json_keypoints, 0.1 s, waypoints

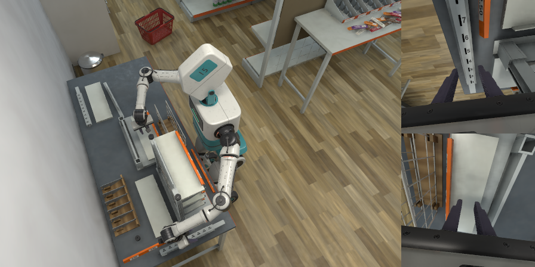R 430 -195 148, -2 -22 -97, 100 7 -4, 30. L 382 518 70, -47 -3 -88, 6 -100 0, 51. Base. Camera 474 897 1709, -20 -50 -84, -92 38 -1
{"right": {"points": [433.1, -168.6, 265.1, 405.3, -197.1, 149.1, 455.5, -193.8, 147.2]}, "left": {"points": [437.9, 521.3, 175.6, 383.8, 482.7, 69.5, 379.7, 553.7, 69.6]}, "base": [0.0, 0.0, 0.000]}

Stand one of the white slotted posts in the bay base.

{"right": {"points": [432.3, -169.1, 265.0, 405.5, -196.7, 148.6, 455.8, -193.4, 147.1]}, "left": {"points": [442.5, 520.6, 131.0, 388.4, 481.9, 24.9, 384.3, 552.9, 24.9]}}
